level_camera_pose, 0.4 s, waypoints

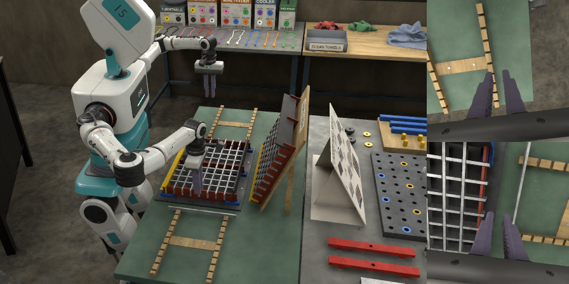R -79 991 1217, 1 100 0, -22 1 -98, 17. L -38 920 1846, 0 100 0, -98 0 21, 18. Base. Camera 1082, -1 54 84, 100 2 0
R480748554501600500478501402017 L491730712500600500402500521018 B500500500

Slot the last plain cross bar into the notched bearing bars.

R479756544500600500478500402017
